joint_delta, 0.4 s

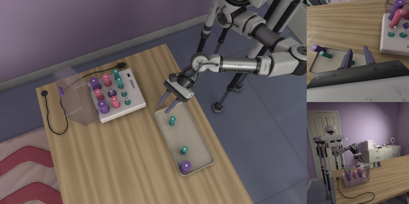R joints -84 101 83 131 122 57 -63, 756 105 117, 79 1 -61, 1 -100 -1, 33. Torso joints 553. Base. Camera 1021 330 959, -27 -29 -92, -73 68 0

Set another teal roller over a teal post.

R457485513501525515489500 B500500500
